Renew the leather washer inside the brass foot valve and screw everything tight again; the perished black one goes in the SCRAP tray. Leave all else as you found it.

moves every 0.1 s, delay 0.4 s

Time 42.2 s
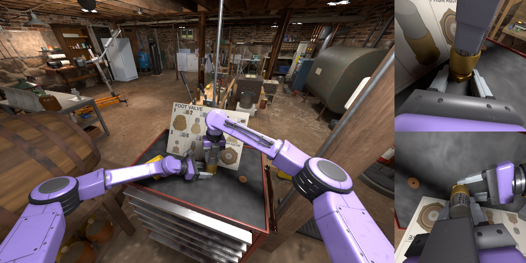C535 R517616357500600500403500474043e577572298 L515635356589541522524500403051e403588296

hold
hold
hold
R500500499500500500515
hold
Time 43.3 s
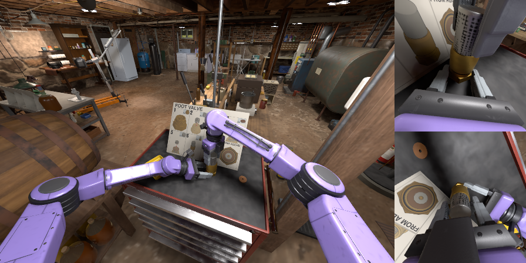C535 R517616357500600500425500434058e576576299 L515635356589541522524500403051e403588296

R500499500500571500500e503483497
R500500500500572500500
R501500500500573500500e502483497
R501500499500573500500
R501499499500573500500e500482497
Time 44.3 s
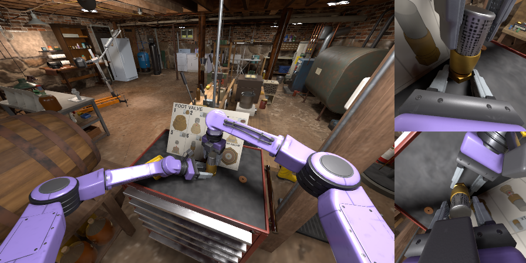C535 R517616357500600500438500578058e577564297 L515635356589541521524500403051e403588296

R500500499500572500500
R500500499500572500500e494484496
R500500499500573500500
R500499500500573500500
R500499500500573500500e491482494
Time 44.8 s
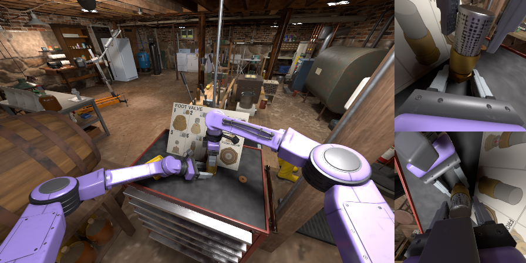C535 R517616357500600500521500598058e575557296 L515635356589541522524500403051e403588296

R500499500500573500500
R501499500500573500500
R501499499500573500500e489483493
R501499500501573500500
R500500499501573500500
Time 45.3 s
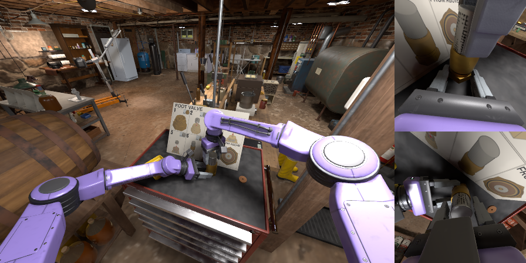C535 R517616357500600500596500528058e572549294 L515635356589541522524500403051e403588296

R500500500501561500500e488486494
R500499500500540500500
R500499500
hold
R500500499500502500460
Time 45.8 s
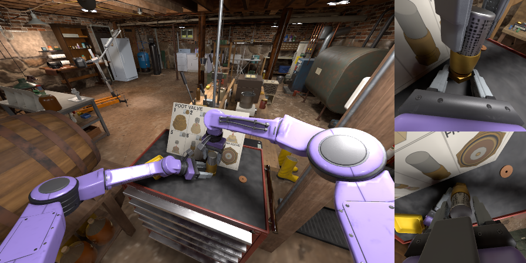C535 R517616357500600500582500443058e567543292 L515635356589541522524500403051e403588296

R500500499500500500460
R500500499500500500460
R500500500500500500490
R500500500500488500490
R500499500500467500490
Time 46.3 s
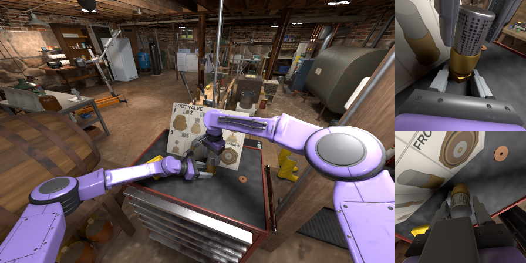C535 R517616357500600500565500424043e565541291 L515635356589541522524500403052e403588296

R500499500500447500500e513512505
R500499500500434500500
R500499500500429500500
R500499499500428500500e514519507
R500499499500427500500
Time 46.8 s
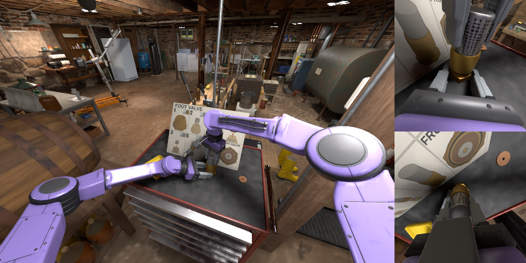C535 R517616357500600500577500437043e566542291 L515635356589541522524500403051e403588296

R500499499500427500500
R500499500499427500500e510520506
R500499500499427500500
R500499500500427500500e509521506
R500499499500427500500
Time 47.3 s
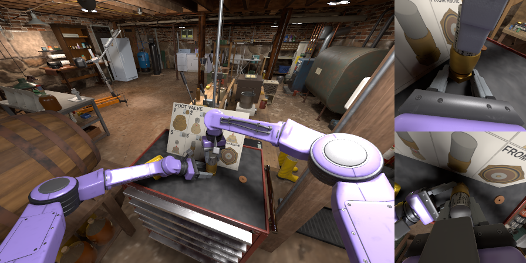C535 R517616356500600500594500535043e572549294 L515635356589541522524500403051e403587296

R500499499500427500500e507521505
R500499499500428500500
R499500499500428500500
R499500499500427500500e504520504
R499500499500427500500
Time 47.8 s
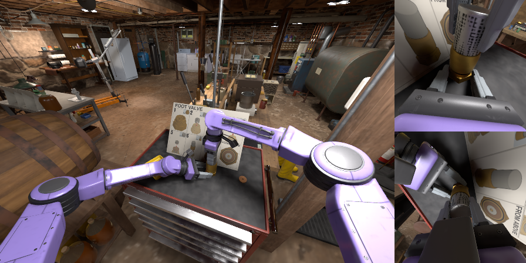C535 R517616357500600500532500595043e575555296 L515635356589541522524500403051e403588296

R500500499499427500500e503522503
R500500499499427500500
R500500499499427500500e500521503
R500500499500427500500
R500499499500427500500e500520502
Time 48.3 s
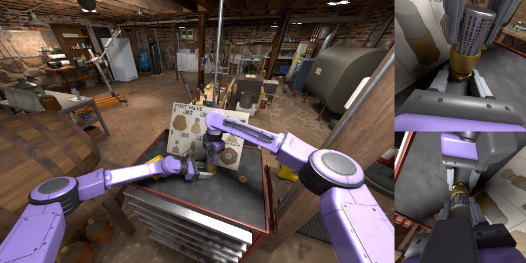C535 R517616357500600501432500573043e577564297 L515635356589541522524500403051e403588296

R500499499500427500500
R500499500500427500500e496520503
R500499500500439500500
R500497500500460500500
R500495499
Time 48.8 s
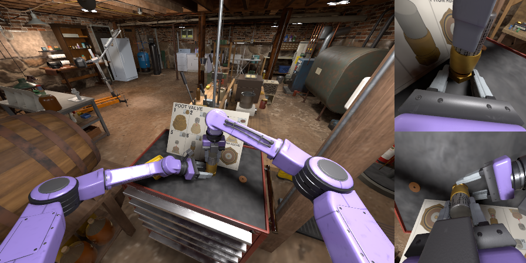C535 R517615357500600500400500493043e577570298 L515635356589541522524500403051e403588296

hold
hold
hold
hold
R500497500
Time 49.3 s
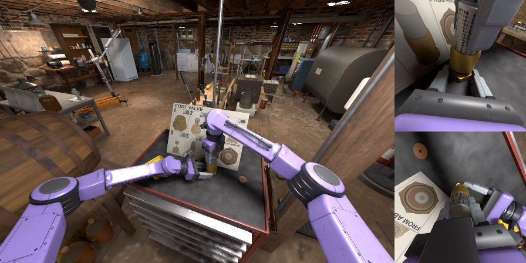C535 R517615357500600500424500435043e576576299 L515636356589541521524500403051e403588296

R500493500
R500486499
R500480499
R501474497500503500500
R503471495500508500500
R507474490500519500500e511482495
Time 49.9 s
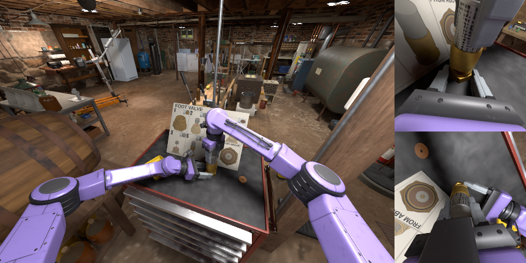C535 R517613357500600500424500435043e576575299 L515636356589541521524500403051e403588296

R512479484500531500500e519482493
R518487477500544500500e528481490
R522493472500555500500e536479485
R524500468499562500500e539480482
R525505467499566500500
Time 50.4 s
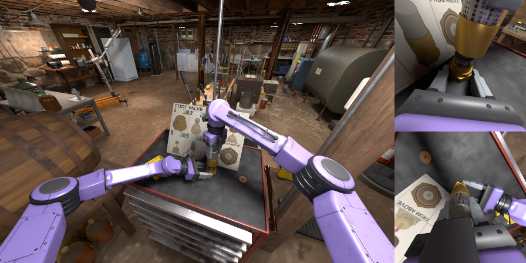C535 R518605355500600501418500443043e577569298 L515636356589541522524500403051e403588296

R525510467499567500500
R524513467499567500500e535481476
R524515467500568500500e533485476
R524517468500568500500
R524517468500568500500
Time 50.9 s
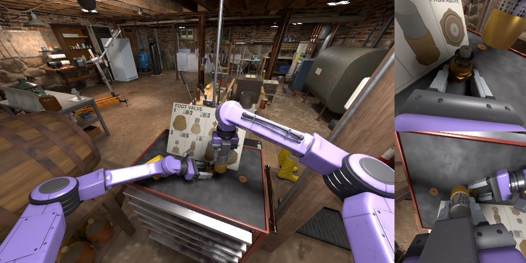C535 R527604343500600501403500523043e593560291 L515635356589541522524500403051e403588296

R524518469499568501500e527488474
R522520471499567501500e524491476
R520523474499566501500e520494479
R515527479500561500500e514496485
R511528485500553500500
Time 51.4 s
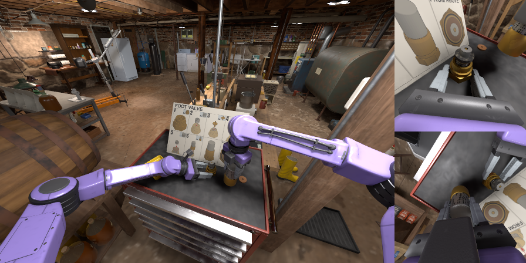C535 R536609332500600501451499587043e603555283 L515635356589541522524500403051e403588296

R506527491500541500500
R503522495500528500500
R501516497500516500500
R500509498
R500504499
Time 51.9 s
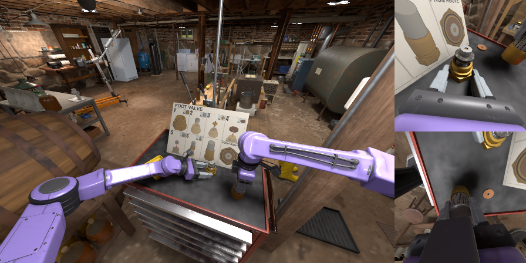C535 R542619324500600501531499595043e610553276 L515635356589541522524500403051e403588296

hold
hold
hold
R500500500500500500527
hold
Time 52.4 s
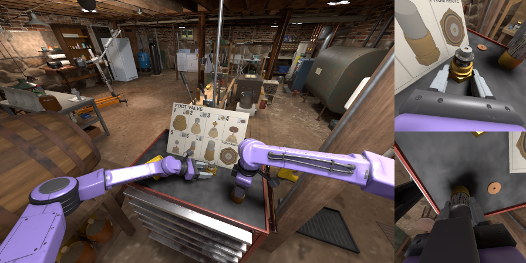C535 R543625323500600500548500587043e611553276 L515635356589541522524500403051e403588296

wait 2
R500499499500501500500
R500496499500504500500
R500491499500510500500
R500482500500519500500
R499474501500529500500e496483494
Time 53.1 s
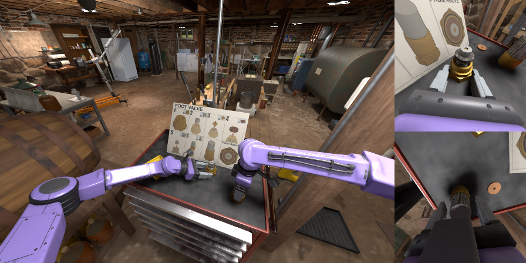C535 R543625323500600500548500587070e611553276 L515635356589541522524500403051e403588296

R497468504500540500500e492478495
R493467508500549500500e486474497
R488471515500557500500e476470502
R482477523500562500500e467470508
R476484530500565500500e458472513
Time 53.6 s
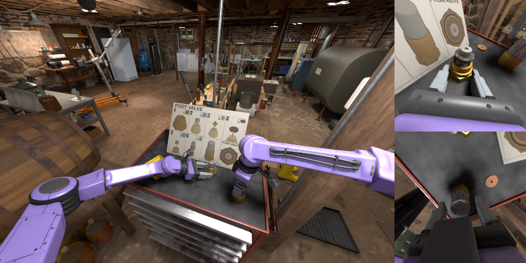C535 R543618323500600500570500571070e609548274 L515635356589541522524500403051e403588296

R473490536500568500472e452475516
R471495538500569500500e447479518
R470499539501570500500e445484518
R470503539501570500500e444490518
R470506539501570500500e443496517
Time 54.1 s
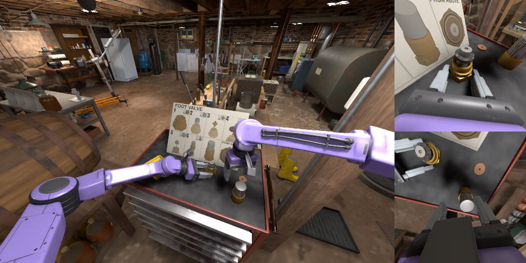C535 R536609332500600500600500498061e597537277 L515635356589541522524500403051e403588296

R471510539501569500500e444502516
R472512536502568500500e446507515
R476514531502563500500
R481514524502556500500
R488513515501543501500
